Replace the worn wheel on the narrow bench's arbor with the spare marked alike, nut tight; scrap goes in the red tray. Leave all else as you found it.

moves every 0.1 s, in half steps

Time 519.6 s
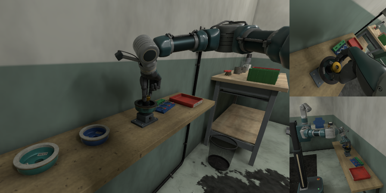C518 R497551402499600500534500594037t515521624i524573625m506572625r490540566l479539560e572488394

R501498493501598498500e400464469
R501496493501580498500t500502500i500498500m500498500e418466468
R502498494500556500500t500505500i500495500m500495500
R502498497500534500500e457498484
R502500497500508500500t500501500i500499500m501500500e468490485
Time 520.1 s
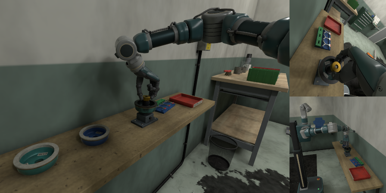C518 R497551401500600500585500553031t514523625i524569625m506569625r490540566l479539560e557479388

R500500497500484500500t502516496i499494498m500494498r500500499l500500499e480490489
R500500497498458499500t504533488i498486495m499486494r500500497l501500497
R501500498498436499500t505540483i498481494m499481492
R503500500500416500500t504537484m499483492r500500497l501501497
R503500500500400500500t504536485m500483493r500500497
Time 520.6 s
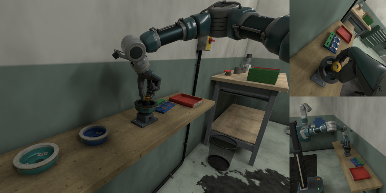C518 R497551401500600500552500585026t515526624i524568625m506567624r490540563l479539557e564474389

R502502501498392499500t504533487i498484495m500485494r500500497l500500498
R502502501498390499500t503528490i498487497m500488496r500500497l500500498
R500504500497388500500t502522493i499490498m500491497l500500498e587518513
R500504500497390500500t501517495i499493498m500494498r500501497l500501498
R500504500500396500500t500513497i499495499m500496499l500501498
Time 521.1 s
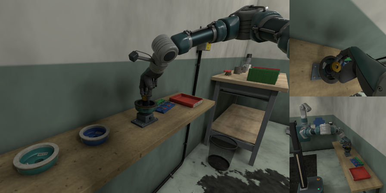C518 R498550401501600499454501589027t515525624i524568625m506567624r490540558l479540553e590476392

R501506498500402500500t500510498i499496499m500498499l500501498e558524500
R500506497498412499500t499514497i499495499m500496499r499501499
R501506496497424500500t500521494i499491498m500493498l500501499
R502508497497430500500t501528491i499488497m500490497r500502499
R502508497497432500500i499487496m500489496
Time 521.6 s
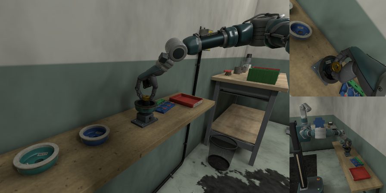C518 R497550402501600500405500530027t515525624i523568625m506567624r490542556l478542551e604481392

R501506496497430500500e482552514
R499506494497430500500i498488497m500490497e475566516
R502506494497428500500t501526492e462568516
R502506494498416499500e438566517
R502506494496404499500t501522493i499490497m499492497
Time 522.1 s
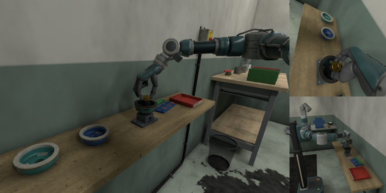C518 R497550402500600501407501463027t515526624i523568625m507567625r490543556l478542551e601495394

R501506493496396499500t500520494
R501504493496392499500t500518495i499491498m500493498
R502504491496400499500t500519494e375516500
R502504491497416500500t500517495e387508495
R503502492498440499500t500508498i500496499m500497499
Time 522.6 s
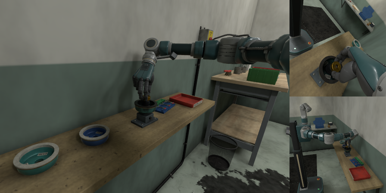C518 R497550402499600500472500404027t515525624i523568625m506567624r490543556l478542551e579499396

R503502492500464497500t500500501i500501500m499500500
R503504492500490497500t500499500m499501500
R502504494500512500500t500499500i500502500m500502500
R504502495500538500500t500499499i500503500m500503500
R504502495500562500500
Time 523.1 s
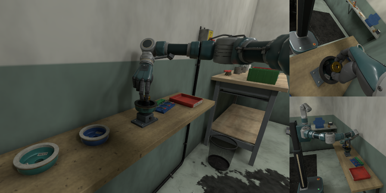C518 R497551402500600500474500404033t515522624i524570625m506569625r490543556l478542551e578499395

R502502497503584500500t501499500i500501500e550502504
R501502498503600500500m500501500
R500500497502602501500t500499500m500501500r500498503l500499501e559492496
R500500497502598501500i500501500m501502500r500498507l501498505e549478493
R500500497502590501500
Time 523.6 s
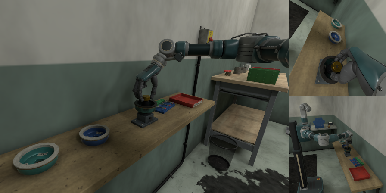C518 R497551402501600500409500458036t515521624i524572625m506572625r490541559l478541553e600496394

R501500496502582501500r500500503l500499502
R501500496503576500500r500500502l500500502
R502500497503574500500r500500502e489480501
R502500497503574500500e478474503
R501500496502576501500r500500502l500500502
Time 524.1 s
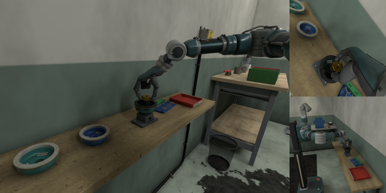C518 R497551402500600500404500528037t515521624i524573625m506573625r490541564l479540557e606490393

R500500497502580501500
R500498497502586501500e436486510
R500498497502592501500l500500501
R501498496503600500500
R501500493503606500500e382488504
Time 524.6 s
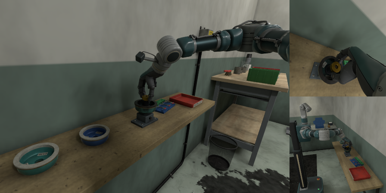C518 R498550402500600500456500590037t515521624i524573625m506573625r490541566l478540559e592486394

R499500494503610500500l501499501
R499498494501612498500e381504492
R501500493500610500500e384504485
R502502491500608500500e390484474
R502502491498596499500e406478471
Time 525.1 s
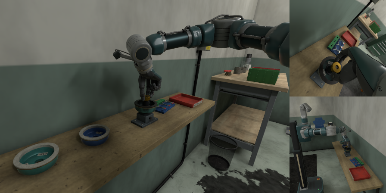C518 R497551402500600500554500584037t515520624i524573625m506573625r490541566l479539560e566482392

R499496494500578500500t500502500i500498500m500498500e420484472
R501498496500554500500t500504500i500496500m500496500
R501500496500532500500i500496500e459510488
R502502494500514500500t500504500i500496500m500496500
R501500496500504500500t500499500i500501500m500501500
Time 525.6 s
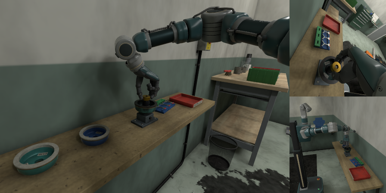C518 R497551401500600500586500552030t515524624i524569625m506569625r490541566l479539560e557479388

Rt502518495i499491497m499492497r500500499l500501498
Rt504537486i498482494m499483493r500500497l500500497
Rt506546477i497476491m499478490
Rt506543479i497478492m500480491r500500497l501500497
Rt506541480i497477492r499500497
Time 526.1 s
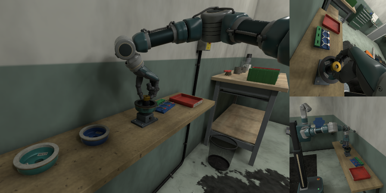C518 R497551401500600500586500552025t515527623i524567625m506567624r491541562l479539557e557479388

R504500498t505536484i497480494m499482493l501501498
R504500498t504531488i496484495m499485494r500500497l500500498
Rt503523493i496488497m499489497l500500498
Rt502515496i498492498m500493498r500501497l500500498
Rt502511498i499494499m500495499l500501498
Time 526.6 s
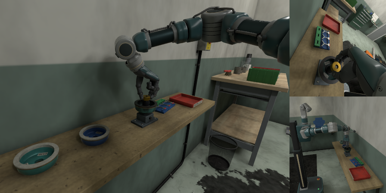C518 R497550401500600500586500552027t515525624i524567625m506567625r490541558l479540553e557479388

R504502495500496500500t502507498i499496499m500498499r500501498
R502502497500486500500t501506499i499497500m500499500r500501499l500501499
R502502497500468500500t501511498i499495499m500497499l500501499
R502502497501446498500t501518496i499492498m500494498l500501500
R502502497500424500500t501524493i499489497m500491497e523494506
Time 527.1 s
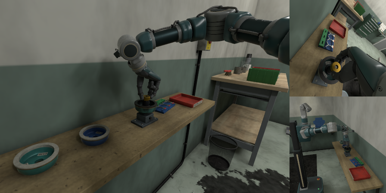C518 R497551401500600500571500571027t516524624i524567625m506567625r490542557l478541551e561478389

R503502500498404499500t501523493m500492497r499501500
R503502500498392499500m500491497r499501499l500500499e561500513
R503504500498390499500t500521494m500492497
R503504500498390499500t500520495m500493498e583514512
R503504500498390499500t500519495i498491498
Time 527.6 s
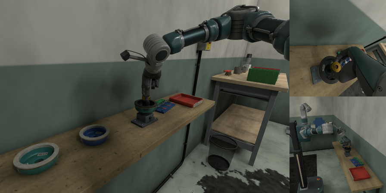C518 R497550401501600500481501598026t516525624i524567625m506566624r490543556l478541551e583476392

R501506498500394500500t499518495m500494498e576526504
R501506498499400502500t499516496i499492498m500495499
R503508500497408500500t499515496
R504508498498418499500i499492498e520516501
R502508497498428499500t498514496e503512502
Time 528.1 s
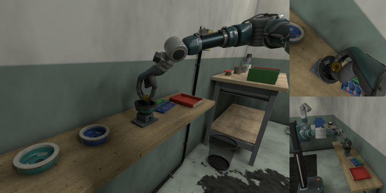C518 R497550402500600501411500546027t516525624i524568625m506567625r489543556l478541551e603481392

R502508497496432499500e492524507
R502508497496432499500t498515496e486546512
R502508497497432500500t499518496i498491498m500493498e476558514
R504508495497432500500t499519495i498490497e465564515
R502508494498422499500e449566516
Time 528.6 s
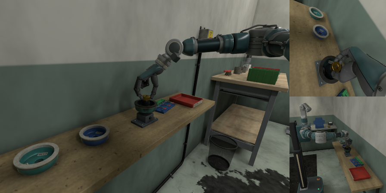C518 R497549402500600501401500484026t515526624i524568625m506567625r489543556l478541551e604492393

R502508494497408498500t499517495e425564517
R504506495496398499500e402546514
R502506494496392499500
R502506494497396498500
R502504494497410498500t500518495m501491497
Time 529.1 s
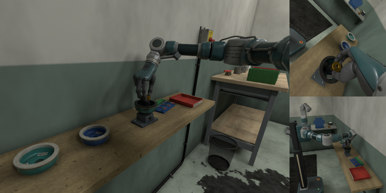C518 R497550402500600501453500412026t515526624i524567625m506567625r489543556l478541551e585501396

R502504494498432499500t500510498i499494499m500495499
R502504494498456499500t500501500i500499500m500499500e423502490
R503504492498478499500t500499500i500501500m500501500
R502504494500502497500t500499500i500502500m500502500
R504504495501528498500t500499500i500503500m500503500
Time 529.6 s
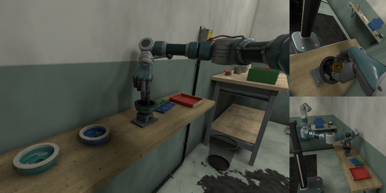C518 R497550402500600500485500401031t514523624i524569625m506569625r489543556l478541551e575500395

R501502496500552500500t500498500i500503500m500503500
R501500496502576501500e540502504
R501502496503596500500
R502500497503604500500m500501500r500499502l500499501
R501500498502602501500i500501500r501497503l501498505
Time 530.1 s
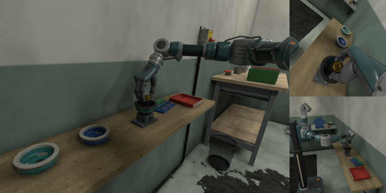C518 R497551402501600500422501437035t514521624i524572625m506572625r490542556l478541551e595500395

R500500497502596501500r500498506l501499504
R500500497502588501500r500500504e522470495
R500500497502580501500r500499503l500500502
R501498496502578501500t501500500r500499503
R501502496503578500500r500499503l500500502e480480502
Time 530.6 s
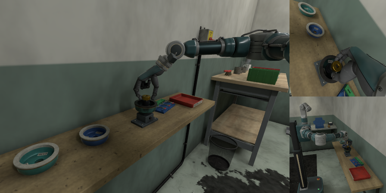C518 R497550402500600500401500513036t515521624i524573625m506572625r490540563l478540556e606494393

R501500496503576500500
R500498497502580501500r500500502l501500502
R501498498502586501500r500501501
R501500496503592500500r500501501e422486512
R499500494503600500500l500500501
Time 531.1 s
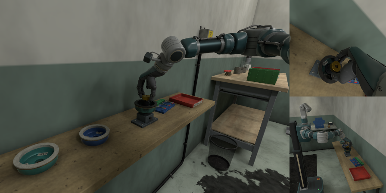C518 R498550402500600500438500578036t515521624i524573625m506572625r490540566l479540558e598489394

R499498494503606500500
R499500494503610500500l500499501e378494500
R499500494503612500500
R501500493500612500500e382500485
R502502491498608499500e387476475
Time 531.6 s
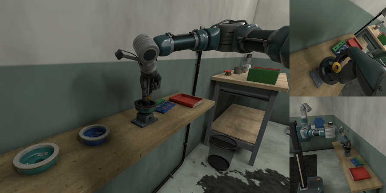C518 R497550402499600500535500594037t515521624i524573625m506572625r490540566l478539560e572487394

R502500494501596498500e402462469
R501496493500582500500t500502500i500498500m501498500e418468468
R502498494500558500500t500505500i500495500m501495500
R501498496500532500500m500495500e459508488
R502502497498506499500t500501500i499500500m500499500
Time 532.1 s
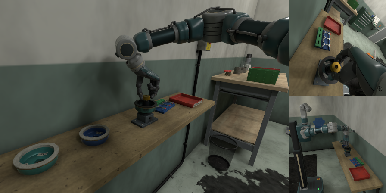C518 R497550401500600500584500554031t515523625i524569625m507569626r490540566l478539560e558479388

R502502497500486500500t501511498i499497499m500496498r500500499l501500499
R502502497500460500500t503525492i499490497m499490495r500500497l501500497
R502502497500436500500t504536486i498483495m499484493
R503502500498414499500t503535486r500500497l501500497e535490507
R503500500498398499500t503535486i498482495m500484494r500500497l501501497
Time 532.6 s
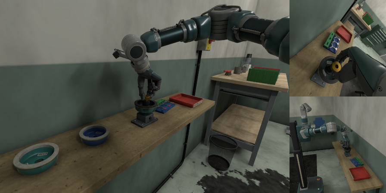C518 R497550401500600500552500585026t516526624i523568625m506567624r490540563l479539557e565476390

R502502501500390500500t502534487i499483495r500500497
R502502501500388500500t501530489i499485496m500487496r500500497l500500498e581508513
R500504500498388499500t500526492i499489497m500490497r500501497l500500498
R500504500498390499500t499519495i499492498m500494498l500500498e586524507
R501506498500396500500t499513497i499495499m500496499r500501498l500501498
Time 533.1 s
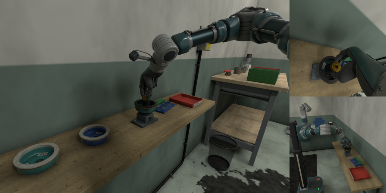C518 R498550402500600499454501589027t516525624i524567625m506566625r490541558l479540553e591477393

R501506498500402500500t499510497i499497499m500498499r500501498
R502508497498410499500t499509498l500501499e534518499
R502508497498422499500t499512497i499495499m500496499r499501499l500501499e513510500
R501506496497430500500t500519495i499490498m500492498r499501500l500501500
R502506494497432500500t501530490i499484496m499487496e491530508
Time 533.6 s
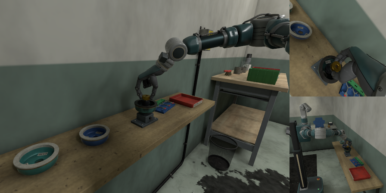C518 R497550402501600500405501530027t515525624i523568625m506567625r490542556l478541551e604482392

R502506494497430500500t502532488i498484495m499486495r500501500e483544512
R502504494499430502500t502531489i498484495e473556514
R502504494499428502500t502527491i498485496m500488496r500501499e465566515
R502504494498416499500t502525492i499487496m500489496e441564517
R502504494497402498500t502520494i499490497m500492497
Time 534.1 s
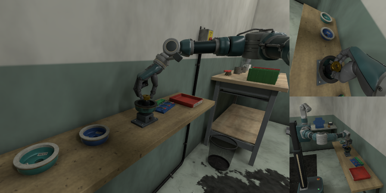C518 R497550402500600501407500463026t514526624i524568625m506567625r490543556l478542551e601495394

R503504492496394499500t501516496i499491498m500493498
R502504491497392500500t501515496
R503502492497400500500t501514496m500493498e376516499
R503502492498416499500t501512497i499492498m500494498e388508493
R503502492498440499500t501505499i500497499m500498499e408508491
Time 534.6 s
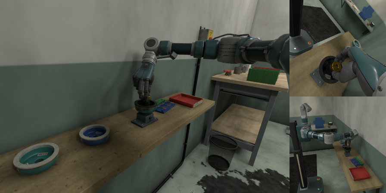C518 R497550402499600500472500404027t514525624i524568625m506567625r490543556l478542551e579498396

R503500492498462499500t500501500i500501500m500501500e429508490
R505502494498482499500t501500500i500502500m500502500
R504502495501494498500t500499500i500503500m500502500
Rt500499500i500503500m500502500
Rt500498500i500503500m500503500
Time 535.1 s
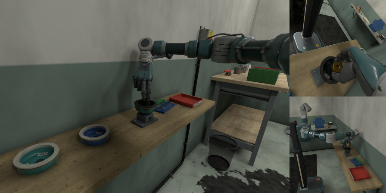C518 R497550402500600500489500401033t514522624i524571625m506570625r490543556l478542551e574498395

R501500496500500500500i500501500
hold
R499500494500504500500t501499500r500500503l500499503
R499500494500512500500r500497506
R501500496500528500500r500499504l501497504
